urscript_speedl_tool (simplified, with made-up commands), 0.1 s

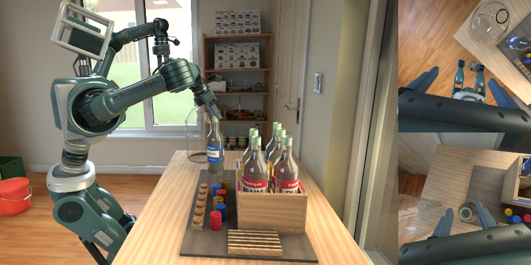R 65 233 1120, 47 87 16, 32 0 -95, 50. L -176 49 1355, 0 100 0, 39 0 -92, 110. Base. Camera 509, -1 26 96, 100 3 0

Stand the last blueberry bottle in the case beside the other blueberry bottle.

right: speedl(in_tool([-0.038, -0.004, 0.069, 0.00, 0.00, 0.00]), a=5)
right: rq_move(138)
left: speedl(in_tool([0.000, 0.000, 0.000, 0.00, 0.00, 0.00]), a=5)
left: rq_move(0)
set_base([0.000, 0.000, 0.00])
